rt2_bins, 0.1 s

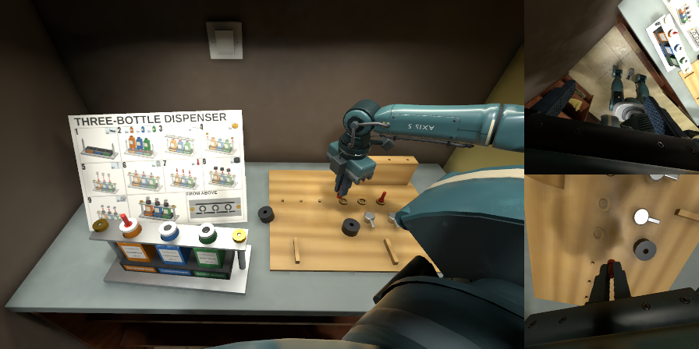R 352 -481 96, 0 -1 -100, -99 15 0, 8. L 331 253 542, 0 0 -100, 0 -100 0, 110. Base. Head -35 41. Camera 98 -48 550, 61 -43 -66, -58 -82 0

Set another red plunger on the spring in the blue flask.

0 133 149 135 128 128 128 239 128 128 128 128 128 128 0 128 128 128 128 128
